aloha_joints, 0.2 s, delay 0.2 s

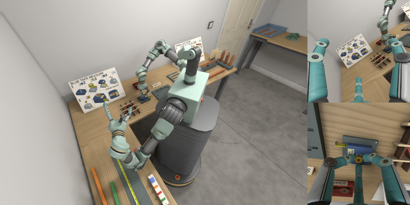R joints 106 27 -131 108 -103 63 -159, 461 -146 63, 0 0 -100, 79 61 0, 23, tips 0 -19 147, 17 10 146, -16 10 147. L joints 21 33 58 135 -111 122 -136, 340 321 373, 66 -75 -7, -75 -66 3, 142, tips 0 82 147, 71 -41 147, -71 -41 147. Torso joints 423. Base. Camera -97 663 979, 33 -60 -73, -89 -45 -3
[0.369, 0.568, 1.011, 2.355, -1.936, 2.131, -2.375, 1.00, 0.000, 0.082, 0.147, 0.071, -0.041, 0.147, -0.071, -0.041, 0.147, 1.849, 0.463, -2.278, 1.890, -1.793, 1.108, -2.783, 0.16, 0.000, -0.019, 0.147, 0.017, 0.010, 0.146, -0.016, 0.010, 0.147, 0.423, 0.000, 0.000, 0.000]

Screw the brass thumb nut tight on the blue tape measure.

[0.369, 0.568, 1.011, 2.355, -1.936, 2.131, -2.376, 1.00, 0.000, 0.082, 0.147, 0.071, -0.041, 0.147, -0.071, -0.041, 0.147, 1.848, 0.463, -2.279, 1.888, -1.791, 1.107, -2.799, 0.10, 0.000, -0.014, 0.147, 0.013, 0.008, 0.146, -0.011, 0.007, 0.147, 0.423, 0.000, 0.000, 0.000]
